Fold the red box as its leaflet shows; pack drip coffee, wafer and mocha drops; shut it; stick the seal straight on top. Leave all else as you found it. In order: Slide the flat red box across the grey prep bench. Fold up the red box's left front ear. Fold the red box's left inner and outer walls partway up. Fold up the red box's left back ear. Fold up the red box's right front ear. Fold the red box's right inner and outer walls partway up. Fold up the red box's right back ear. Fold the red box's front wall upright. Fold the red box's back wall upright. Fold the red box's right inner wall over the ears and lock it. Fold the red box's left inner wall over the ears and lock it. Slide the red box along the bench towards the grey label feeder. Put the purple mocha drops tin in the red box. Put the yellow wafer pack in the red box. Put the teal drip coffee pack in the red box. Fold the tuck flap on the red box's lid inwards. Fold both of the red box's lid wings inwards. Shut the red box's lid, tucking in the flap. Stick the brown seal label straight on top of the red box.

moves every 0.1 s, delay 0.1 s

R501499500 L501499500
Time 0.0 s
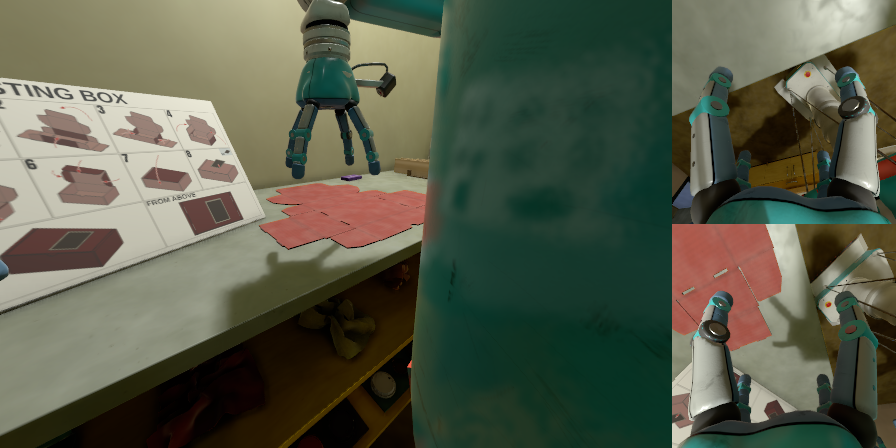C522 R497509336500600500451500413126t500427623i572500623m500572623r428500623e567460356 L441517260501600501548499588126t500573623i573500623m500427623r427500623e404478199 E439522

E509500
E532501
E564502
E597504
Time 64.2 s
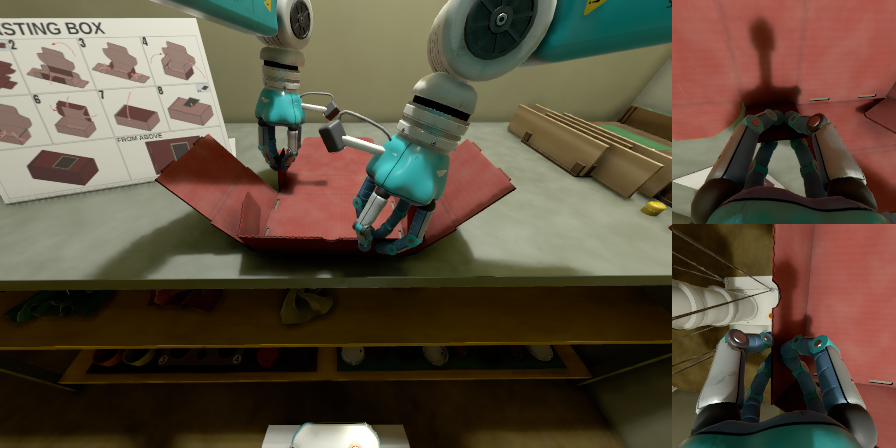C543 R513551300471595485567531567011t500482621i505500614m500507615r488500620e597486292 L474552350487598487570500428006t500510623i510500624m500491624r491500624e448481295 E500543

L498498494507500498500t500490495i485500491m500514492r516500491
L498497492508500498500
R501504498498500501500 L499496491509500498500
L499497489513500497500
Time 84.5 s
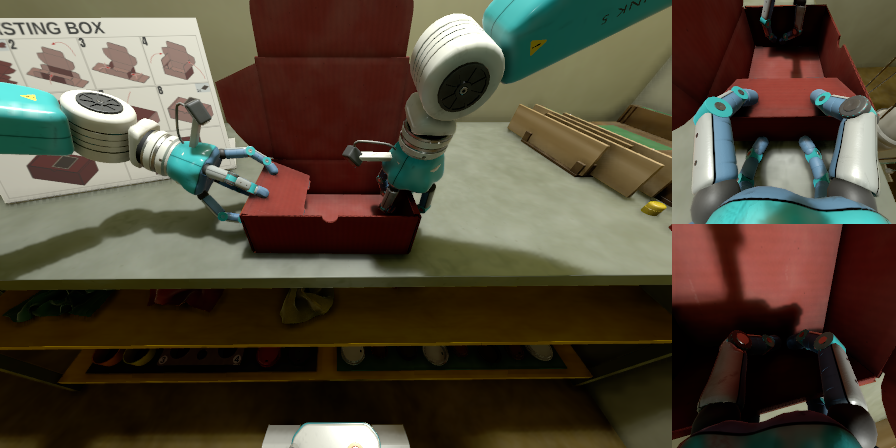C543 R528559329500596527572482567013t500487619i513500619m500513620r487500620e587469298 L470552326583555500539442428065t500543623i542500623m500465622r466500622e382493275 E500543

Ri489501495m501491496r514501491 L507500498500500520500t500487499i484500498m500514497r513500497
Ri489501495m501491496r514501491 L506501498500500519500t500491499i490500499m500509498r509500498
Ri489501495m501491496r514501491 L506502498500500519500t500495500i496500501m500505500r504500500
Ri489501495m501491496r514501491 L507504499500500520500t500499500i499500500m500502500r501500500
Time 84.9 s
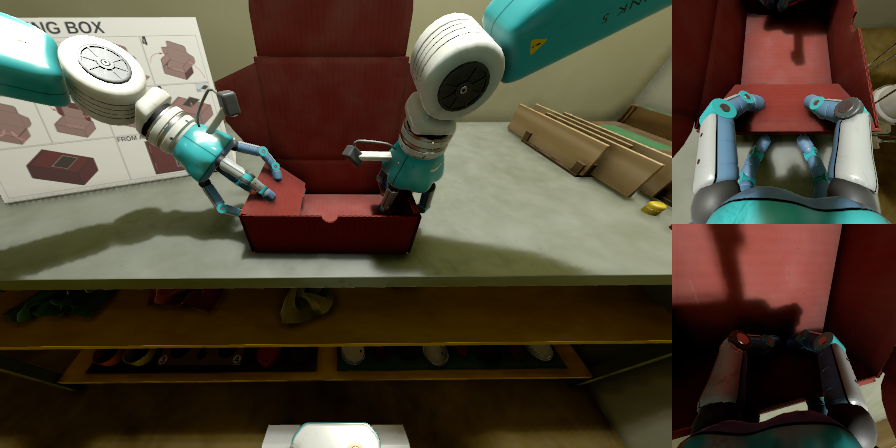C543 R528559329500596527572482567013t500487619i513500619m500513620r487500620e587469298 L471552325564577501554456428054t500536622i535500622m500468622r469500622e388477284 E500543

R496501499i489501495m501491496r514501491 L507506499500500520500t500501501i502500501m500500501r499500501
Ri489501495m501491496r515501491 L507508499500500519500i503500501m500499501r498500501
Ri489501495m501491496r515501491 L506508499500500519500t500501501m500498501r498500501e538477518
Rt500503499i489501494m501491496r515501491 L504508500500500520500t500501500m500498500r498500500e541479516
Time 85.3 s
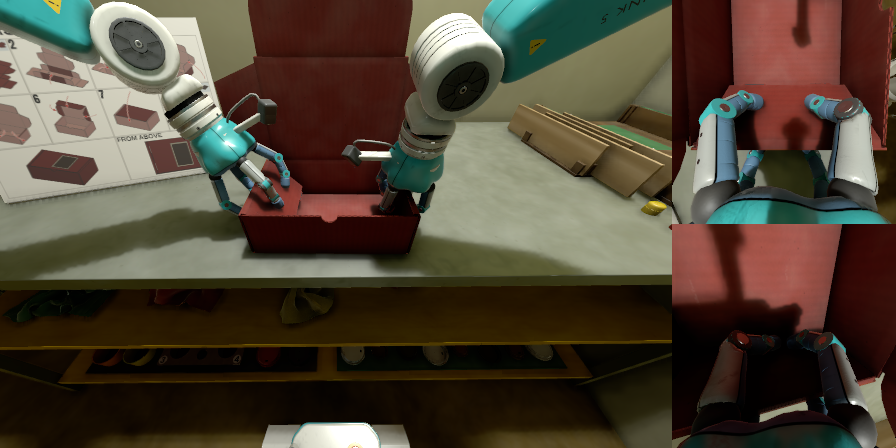C543 R527559329499596527572482567013t500487619i513500620m500513620r487500620e587469298 L473555325540592501564473429059t500538623i539500623m500465623r466500623e402464292 E500543

Ri489501494m501491496r515501491 L503508500500500519500t500495499i493500499m500507499r506500499e541484514
Ri489501495m501491496r515501491 L501507501502500517500t500492498i489500498m500511498r511500498e535487509
Ri489501494m501491496r515501490 L500506501505499514500t500491499i488500498m500513498r512500498
Ri489501494m502491496r515501490 L499504502507499511500t500493499i490500498m500512497r512500497
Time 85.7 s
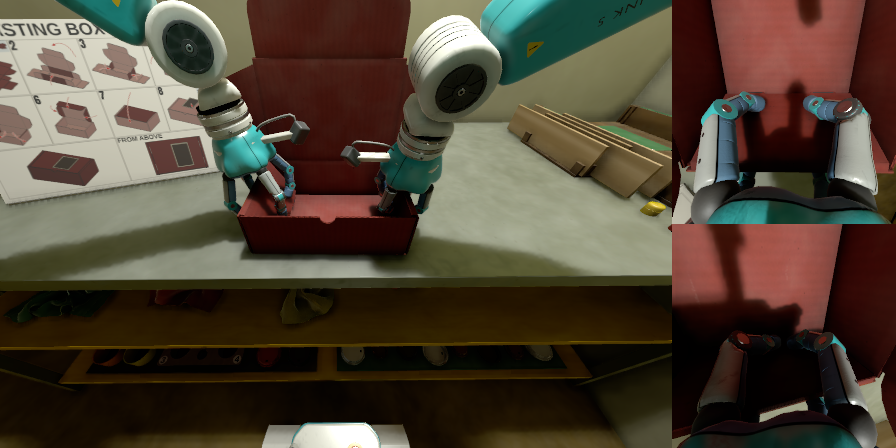C543 R527560329499596527572482567013t500487620i513500619m500513620r487500620e586470298 L473558325518598503569489428053t500535622i534500622m500468622r468500622e413459296 E500543

Ri489501494m502491496r515501490 L498502502509499508500t500494499i492500498m500511497r512500497
Ri489501494m502491496r515501490 L497501504511499506500t500495499m500511497r512500497
Ri489502494m502491496r515501490 L497500504511499506500t500490498i490500498m499515496r515500496
Ri489502495m502491496r514501491 L498500504511499506500t500490498i489500497m499514496r515500496
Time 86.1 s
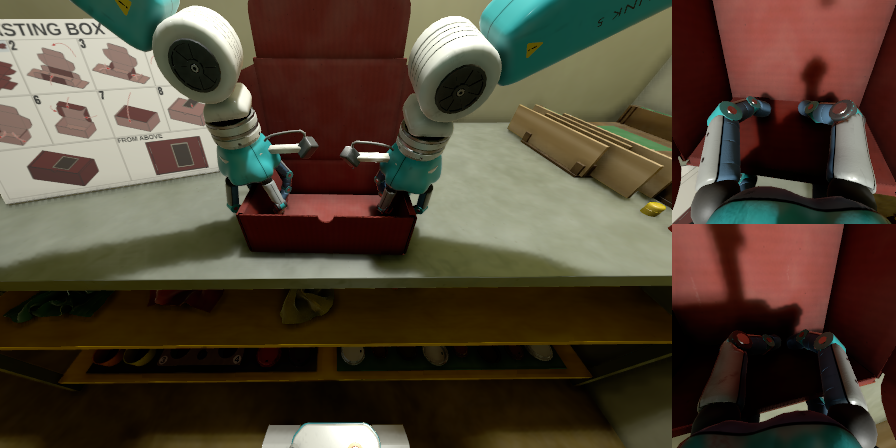C543 R527560329499596527572482567013t500486620i513500619m500513620r488500620e586470298 L472559326505598518570509429039t500528621i527500621m500476621r475500621e424453297 E500543

Ri489502495m502491496r514502491 L497500504511498506500t500490497i487500496m499513495r515500495e513499501
Ri490502494m502491496r514502491 L496501504511498506500t500491497i486500495m499514495r515500494e505505501
Rt500504498i489502495m502491496r514502492 L495502504511498506500t500491497i485500494m499514494r516500493e504507501
Ri489502495m502491496r513502492 L497501503508499504500t500491497i484500494m499514494r517500493
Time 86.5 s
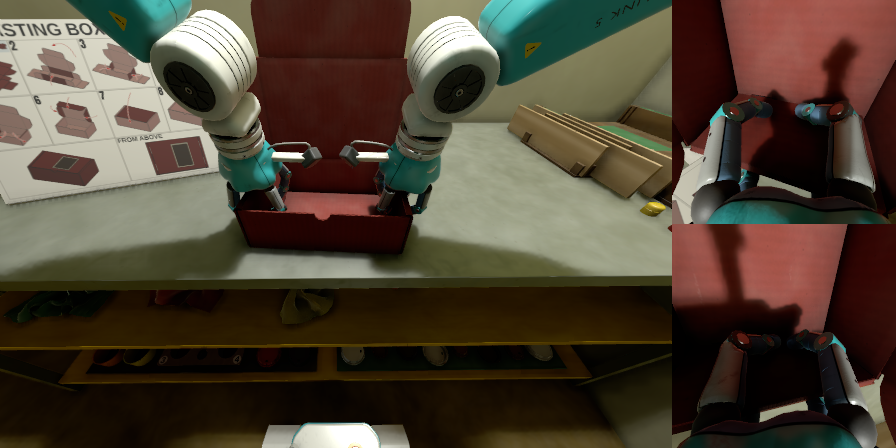C543 R526559330499596527572483567014t500486620i513500619m500513620r488500619e586470298 L470559328497595532570525433030t500524620i525500621m500480621r479500620e428452298 E500543

Ri489502495m502491496r513502492 Lt500491497i484500493m499514493r516500493
Ri489502494m502491496r513502492 Li484500493m499514493r516500493
Ri489502494m502491496r513502492 L499500501t500493497m499514492r516500492
Ri489502494m502491496r513502492 Li485500493m499514493r516500492
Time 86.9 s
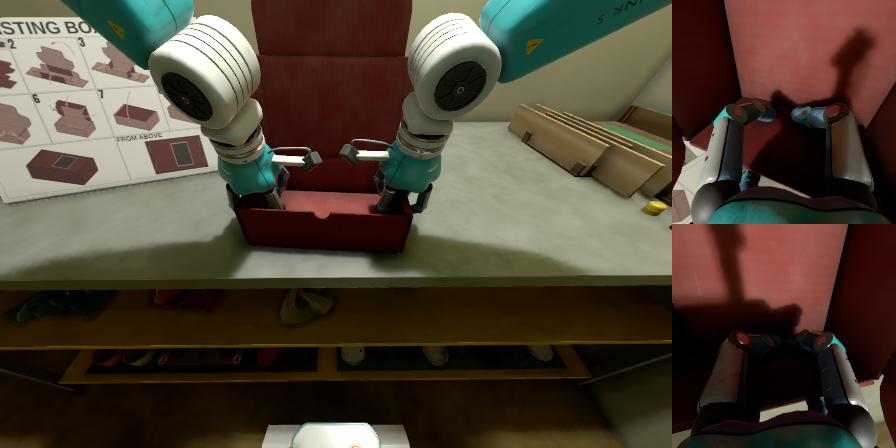C543 R527559329499596527573483567014t500486620i513500620m500513620r488500619e586470298 L470559328496594535570528434021t500519619i520500619m500484619r483500619e428453298 E500543

Ri490502494m502491496r513502492 Lt500495498i485500493m499514493r516500492
Ri490502494m502491496r513502492 Lt500495498i485500492m499513492r516500491
Ri490502494m502491496r513502492 Lt500495498i484500492m499514492r517500491
Ri490502494m502491496r513502492 Lt500494497i483500491m499515491r517500490
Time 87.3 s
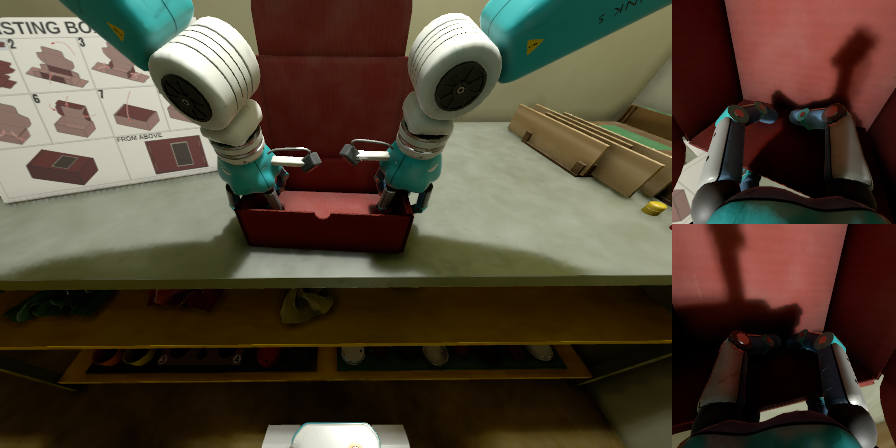C543 R527559329499596527573483567014t500486620i513500619m500513620r488500619e586470298 L470559329495593535570528434017t500517618i518500619m500486618r485500618e428453298 E500543

Ri490502495m502491496r513502492 Lt500494497i483500490m499516490
Ri490502495m502491496r513502492 L501500499503499501500t500497499i487500493m499511493r514500492
Ri490502495m502491496r513502492 L502500499507499501500t500503501i494500497m499505497r507500496
Ri490502495m502491496r513502492 L502501499509499501500t500506503i498500499m499501500r503500499
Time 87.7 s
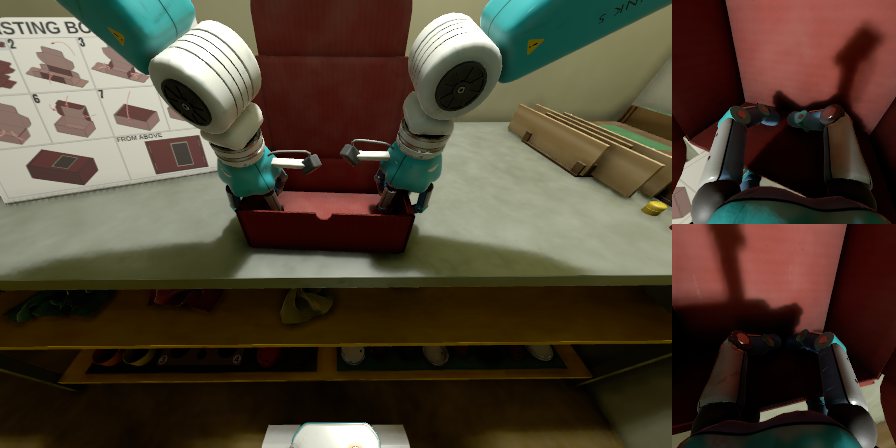C543 R527559329499596527572482567013t500486620i513500619m500513620r488500619e586470298 L470560328494592539570532436013t500515617i515500618m500488617r488500617e429454298 E500543

Ri490502495m502491496r513502492 L501502499509499501500t500508503i501500500m499499500r500499500
Rt500505497i490502495m503491496r513502492 L501502499506499501500t500505502i502500501m500498501r499500501
Ri490502495m503491496r513502492 Lt500503501i503500501m500497501r497500501
Ri490502495m503491496r513502492 L501502499502500500500t500496500i497500500m500503500r503500500
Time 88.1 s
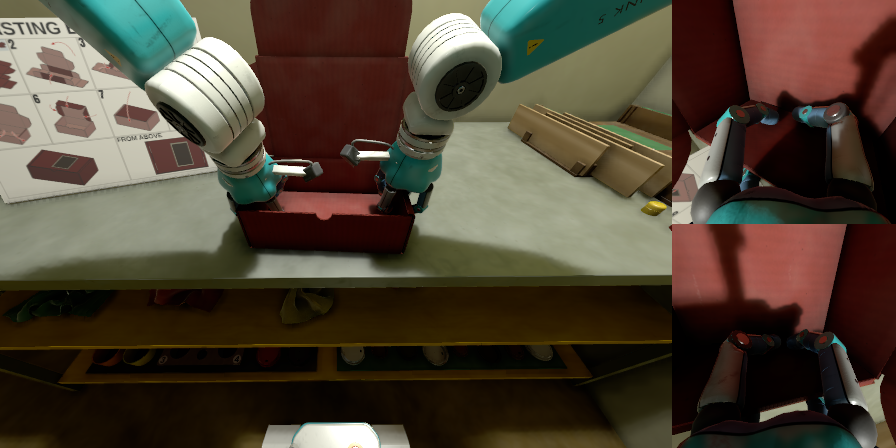C543 R527559330499596527572482567013t500486620i513500619m500513620r488500619e586470298 L470560328493588546570538439022t500521620i517500619m500486618r486500618e429455298 E500543

Ri490502495m503491496r513502492 Lt500496500i498500500m500503500r503500500
Ri490502495m503491496r513502492 Lt500497500i498500500m500502500r503500500
Ri489502495m503491496r513502492 Lt500499500i498500500m500502500r503500500
R500499500500500500500i489502495m503491496r513502492 L500499500500500500500
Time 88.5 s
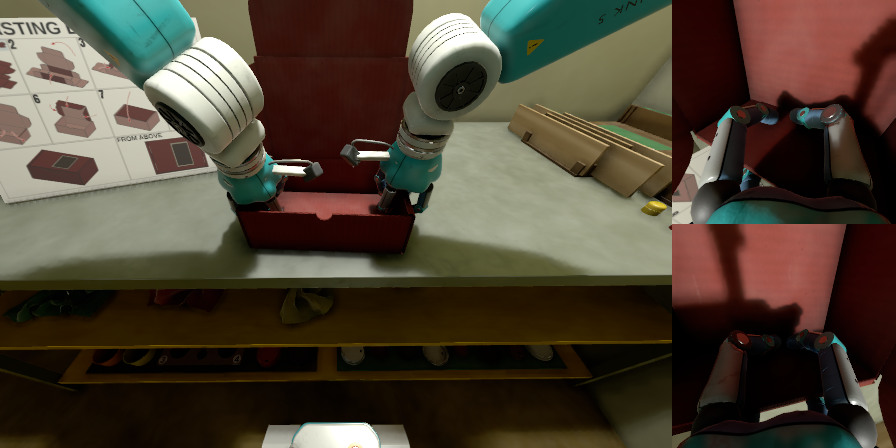C543 R527559330499596527572482567013t500486620i513500619m500513620r488500619e586470298 L470560329493588547570538439018t500518620i517500619m500487619r486500619e429455298 E500543

Ri489502495m503491496r512502492 Lt500499500i497500500m500503500r504500500
Ri489502495m503491496r512502493 Lt500498500
Ri489502495m503491496r512502493 Lm500503499r504500499
Ri489502495m503491496r512502493 Li497500499m500503499
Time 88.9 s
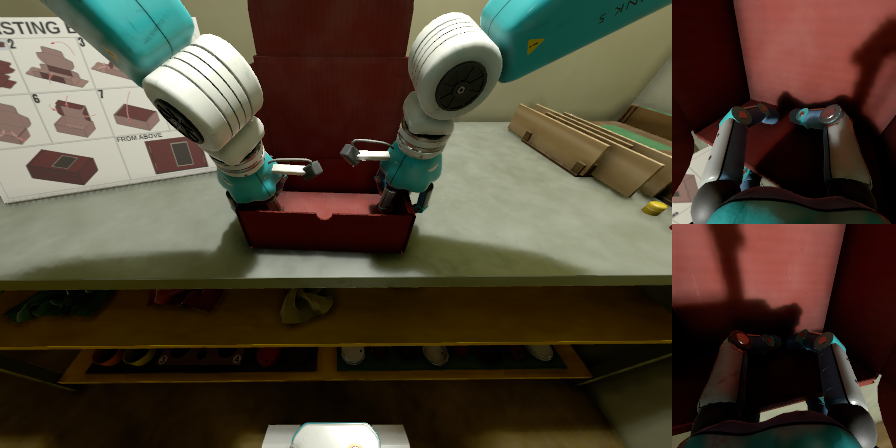C543 R527559330499596527572482567013t500486620i513500620m500513620r488500620e586469298 L470559328493588546570537439016t500517620i516500620m500487620r487500620e429455298 E500543

Ri489502495m503491496r512502493 L501501500
Ri489502494m503491495r512502492 L501502500502499500500
Ri489502494m503491495r512502492 L501503500r503500499
Ri489502494m503491495r512502492 L501503499501499500500i498500499
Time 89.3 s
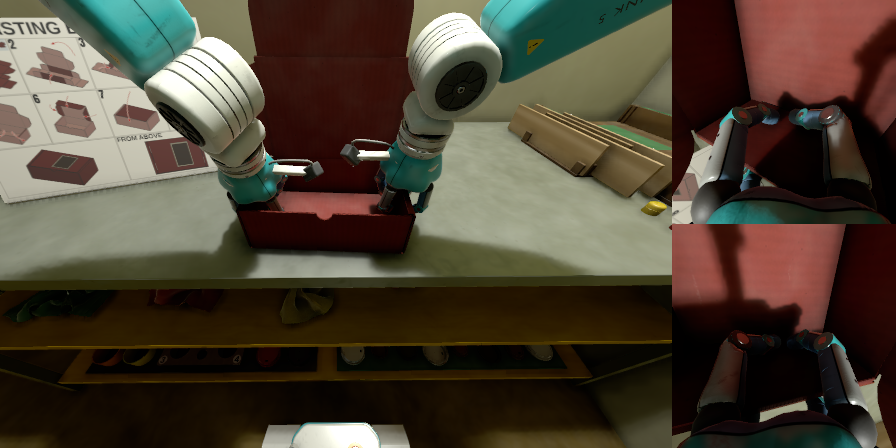C543 R527559330499596527573482566013t500486620i513500620m500513620r488500620e587470298 L470560329493588547570538440015t500516620i516500620m500487619r487500620e429455298 E500543

Ri489502495m503491496r512502493 Lm500502500
Ri489502495m503491496r512502493
Ri489502495m503491496r512502493
Rt501504497i490502494m503492496r511502493 L500502500498500499500t500497499i494500498m500506497r507500497
R499499499499500500500t501503498i490502495m503493497r511502494 L500501500492500497500i492500497m500508496r508500496
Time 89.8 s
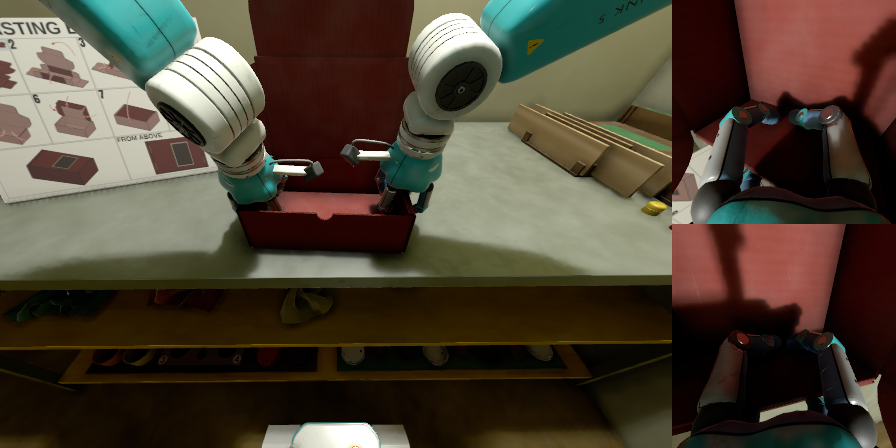C543 R527559330499596527573482567013t500486620i513500620m500513620r488500620e587470298 L470560329493588546570537439015t500516620i516500620m500487620r487500620e429455298 E500543

Ri491502495m503493497r510502494 L499499501487500494500t500497499r508500496
Ri491502495m503493497r510501494 L499498501485500493500r508500496
Rt500502499i495501498m502497499r505501497 L500497502489500494500
Rt500501500i499500500m500499500r501500500 L501498501495500497500m500506497
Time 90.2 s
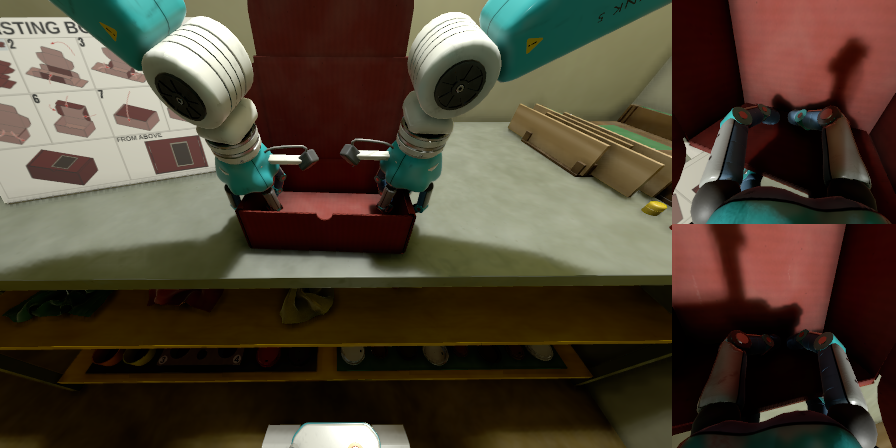C543 R527559329499596526573482567014t500486620i513500620m500513620r488500620e586469298 L470559328501596529572520434012t500515620i515500620m500489619r488500620e424453297 E500543

Rt500498500i501500500m500501500r499500500 L501498500498500499500i492500496r509500495
Rt500497500i503500500m500503500r498500500
Rt500496500i504500500m500504500r497500500
R500499500t500493501i507500501m500508501r492500501
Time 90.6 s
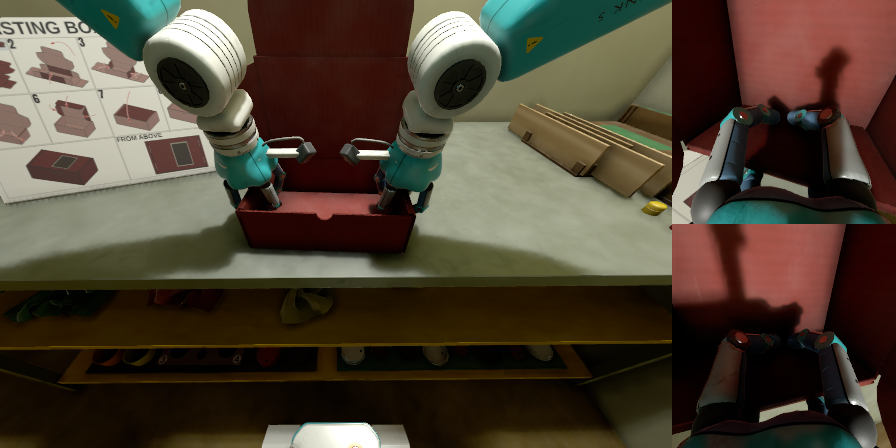C543 R527559329499597526573483567018t500484620i515500620m500515620r486500620e586469298 L470559329502596526572517433012t500515620i515500620m500489619r487500620e424453297 E500543

Rt500492502i510500502m500511502r489500502
Ri508500503m500511503r487500503
Rt500496502m500506502r493500502
Ri503500501r497500501 Lt500497498
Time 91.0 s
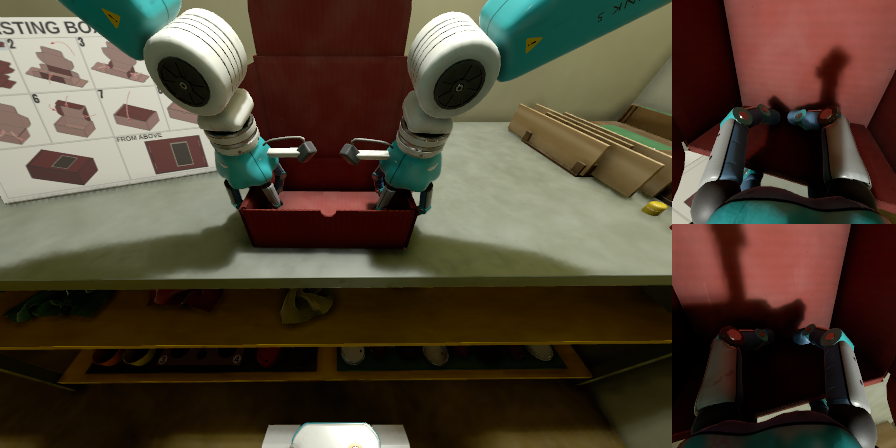C543 R527559330499597526572483567036t500476622i524500622m500525622r475500623e586469298 L470559329502596526572517433013t500515620i515500620m500489619r488500620e424453297 E500543

R501489498496500500500t500490501i510500500m500509500r491500500
R501471496490501499500t500486500i514500500m500513500r487500500
R501458495486501499500t500487500 Lm500505498
R501456494484501500500
